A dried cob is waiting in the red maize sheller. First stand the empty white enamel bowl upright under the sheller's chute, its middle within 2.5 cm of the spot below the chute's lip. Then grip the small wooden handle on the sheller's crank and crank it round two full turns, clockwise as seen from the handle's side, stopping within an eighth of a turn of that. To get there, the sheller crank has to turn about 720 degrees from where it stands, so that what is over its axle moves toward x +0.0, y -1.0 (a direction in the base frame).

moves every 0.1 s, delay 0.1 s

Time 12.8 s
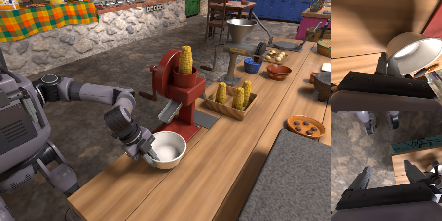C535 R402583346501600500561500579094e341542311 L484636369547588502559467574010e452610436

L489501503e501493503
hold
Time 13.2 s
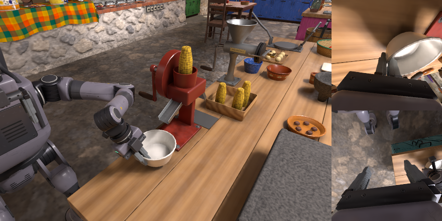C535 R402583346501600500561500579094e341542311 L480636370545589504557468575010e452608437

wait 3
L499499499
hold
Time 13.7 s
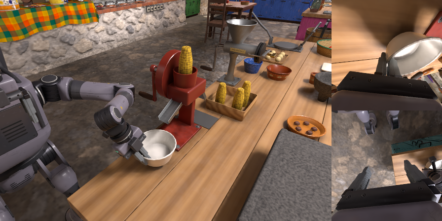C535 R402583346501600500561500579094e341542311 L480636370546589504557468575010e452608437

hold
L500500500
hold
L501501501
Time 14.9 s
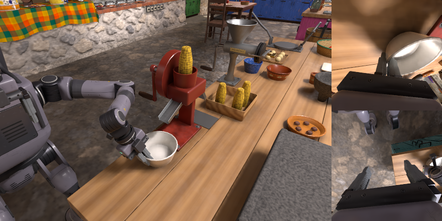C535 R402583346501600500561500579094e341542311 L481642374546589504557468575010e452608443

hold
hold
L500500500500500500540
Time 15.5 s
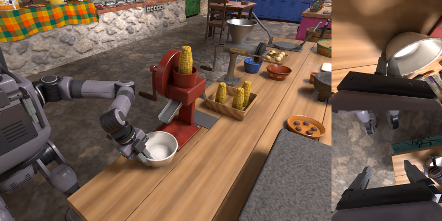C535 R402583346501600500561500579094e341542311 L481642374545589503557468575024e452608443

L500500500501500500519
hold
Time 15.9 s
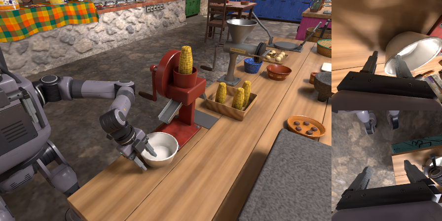C535 R402583346501600500561500579094e341542311 L481642374545589504557467575050e452608442

hold
hold
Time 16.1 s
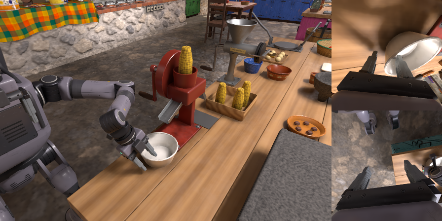C535 R402583346501600500561500579094e341542311 L481642374545589504557467575058e452608442

L498497500
L495490500
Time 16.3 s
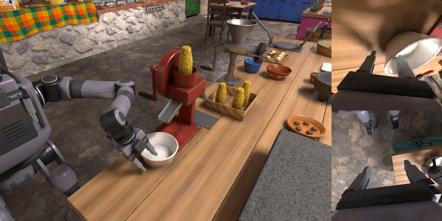C535 R402583346501600500561500579094e341542311 L481642374545589504557467575058e452608442

L490479500e501488498
L483466501499500500500e502474501
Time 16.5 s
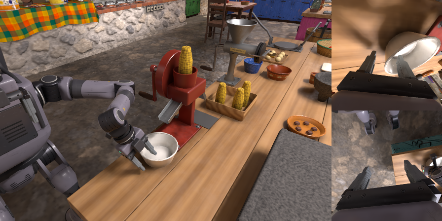C535 R402583346501600500561500579094e341542311 L480639374545589504557467575058e452606442

L481461509e499464509
L487468527499499500500e495466528
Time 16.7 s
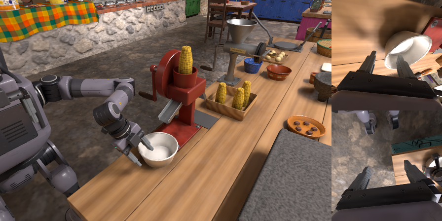C535 R402583346501600500561500579094e341542311 L475631375546589503557468575058e452598444

L492478542499499501500e490476544
L495483548498499501500
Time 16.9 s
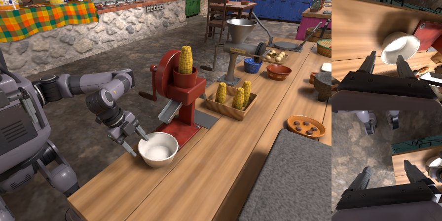C535 R402582346501600500561500579094e341542311 L473624382546589503557468576058e450592453

L495485549498499501500
L496486550498499501500
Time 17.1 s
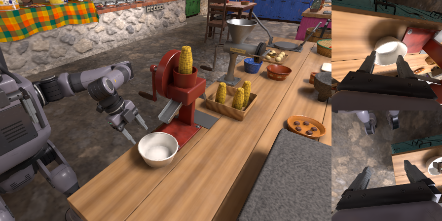C535 R402583346501600500561500579094e341542311 L472621393545589502556470577058e447592464

L496487550498500501500
L494487550498500501500
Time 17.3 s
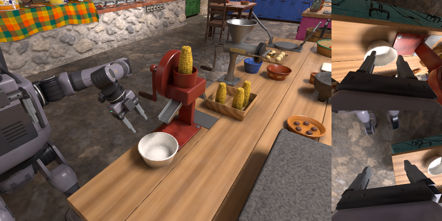C535 R402583346501600500561500579094e341542311 L471618404545589500556471577058e442593474

L493487550497499501500
L493489549496499501500
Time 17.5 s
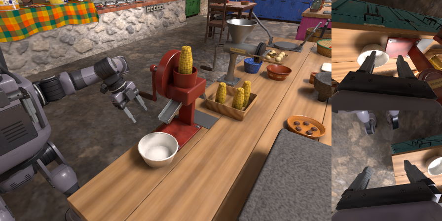C535 R402583346501600500561500579094e341542311 L469615418544590498556474578058e435595484

L493490549495500501500
L492490549494500501500
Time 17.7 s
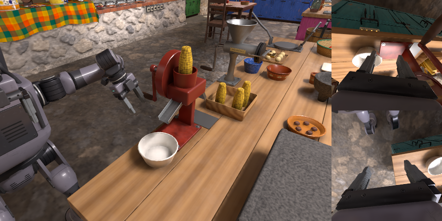C535 R402583346501600500561500579094e341542311 L467613426544590496556476579058e426598493

L491491549492499501500
L492493548491500500500
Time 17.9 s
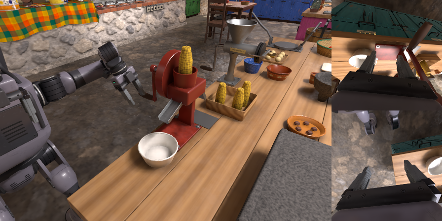C535 R402583346501600500561500579094e341542311 L465611437544590491557481580058e417602500

L493496548488500499500
L494500547483501498500
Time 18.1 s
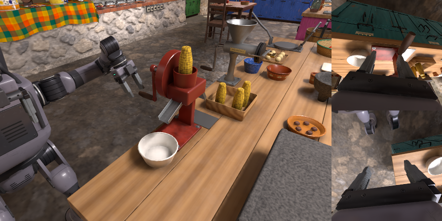C535 R402583346501600500561500579094e341542311 L464609448544588484557487581058e405607505

L497504542479501496500e449533510
L501508531476501494500
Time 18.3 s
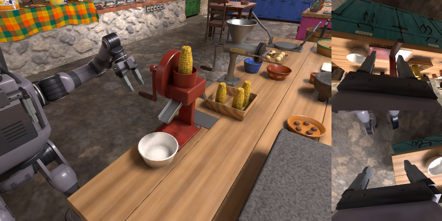C535 R402582347501600500561500579094e341542311 L462610460546582467557501582058e394614508

L504511519478501493500
L504509510484500494500
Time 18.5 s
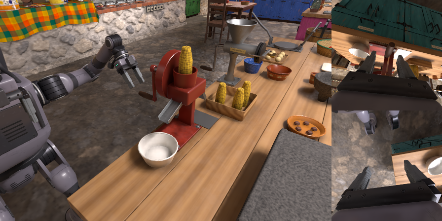C535 R402583346501600500561500579094e341542311 L463612464549575455558510581058e386621507

L502505503490500496500
L501502501
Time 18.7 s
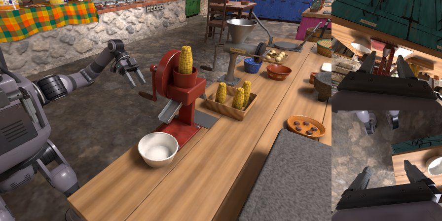C535 R402583346501600500561500579094e341542311 L464613465552567447559516579058e383625506

hold
hold
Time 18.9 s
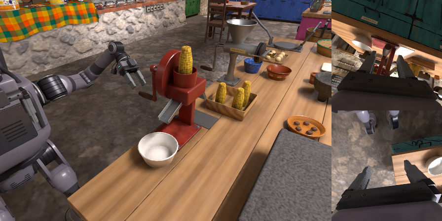C535 R402583346501600500561500579094e341542311 L464613465552566446559517579058e382625506

L505506495
L512513489
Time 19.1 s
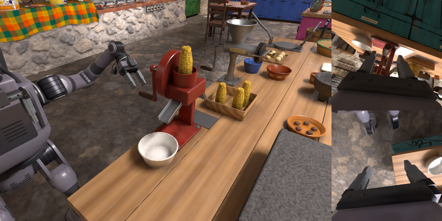C535 R402583346501600500561500579094e341542311 L464614465553566446559517579058e383625506

L518520483e507501499
L522525480e511502498
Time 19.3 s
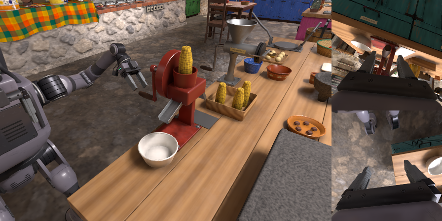C535 R402583346501600500561500579094e341542311 L469619461552566446559517579058e384625506

L521524480
L517521483
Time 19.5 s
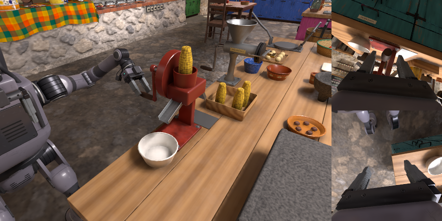C535 R402583346501600500561500579094e341542311 L473623457552566446559517579058e387625506

L511515488
L506509493
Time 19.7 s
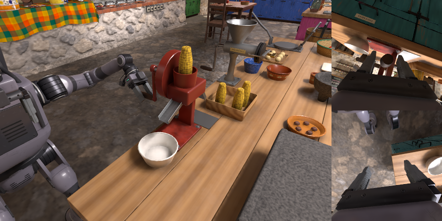C535 R402583346501600500561500579094e341542311 L476627454552566446559518578058e388625506

L503504497
hold
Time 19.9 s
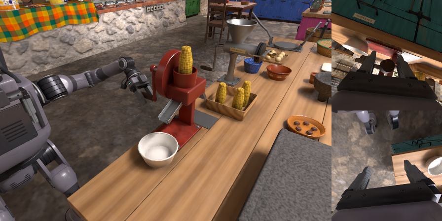C535 R402583346501600500561500579094e341542311 L477629453552566446559518579058e388624506

hold
hold
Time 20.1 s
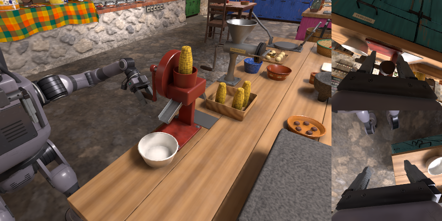C535 R402583346501600500561500579094e341542311 L477629452552566446559517579058e388624506

L500500500500500500460
L500500500500500500460
L500500500500500500460
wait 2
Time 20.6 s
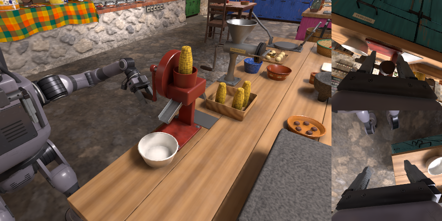C535 R402583346501600500561500579094e341542311 L477629452552566446559517579038e388624506

L500500500500500500462
hold
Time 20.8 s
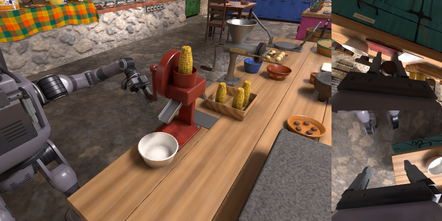C535 R402583346501600500561500579094e341542311 L477629452552566446560517578031e388624506

hold
L503499505
L507498510
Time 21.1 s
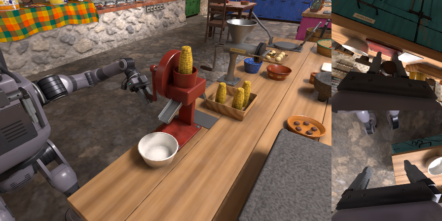C535 R402583346501600500561500579094e341542311 L477629452552566446560517578031e388624506

L516496522
L526492534e518495498
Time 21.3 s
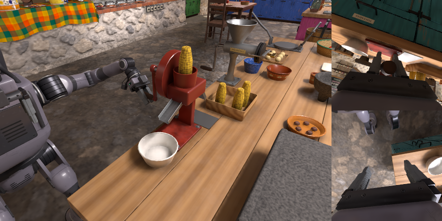C535 R402583346501600500561500579094e341542311 L478629454552566447560516578031e390623506

L532487542e523492498
L533483543e525486498
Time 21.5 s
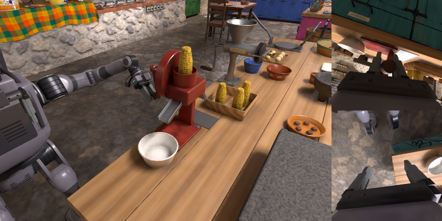C535 R402583346501600500561500579094e341542311 L484626461552566446560517578031e394622505

L531476541e529481497
L528468537e532478495
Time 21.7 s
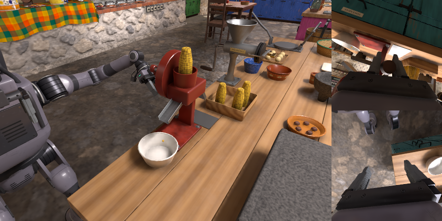C535 R401582346501600500561500579094e341542311 L490621469552566446561516578031e400618505

L522459530e533476493
L517452523e533476490
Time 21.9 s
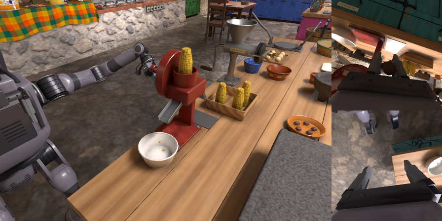C535 R402583346501600500561500579094e341542311 L495614476552566446561516578031e407613504

L512446516
L508442510
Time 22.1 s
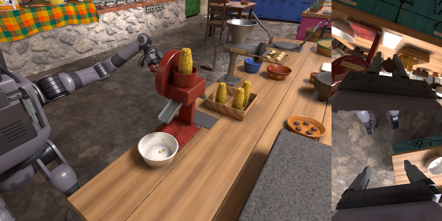C535 R402583346501600500561500579094e341542311 L498604480552567447560516578032e413608501

L503440502
L499438496
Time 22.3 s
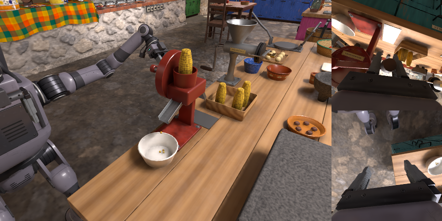C535 R402583347500600500561500579094e341542311 L499590483553566447560516579032e419602498

L493439489
L488442482
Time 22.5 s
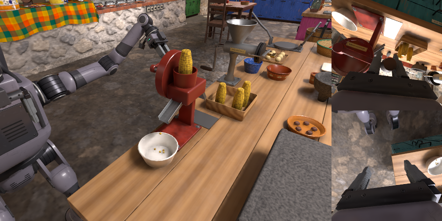C535 R402583347500600499561500579094e341542311 L499581482553566447559516579032e425596494

L484448476
L481454472499501500500e507477488
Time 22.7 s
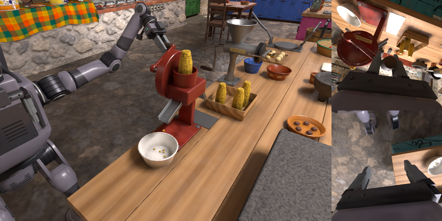C535 R402583347500600499561500579094e341542311 L496570479553566447559516579033e428591490

L479461469e498479496
L473467462e495486501
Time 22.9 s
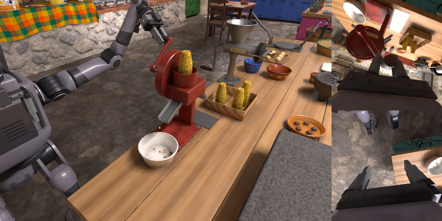C535 R402583347500600499561500579094e341542311 L492560473553566447559516579032e428586489

L468473456e495494502
L466484452e499501501
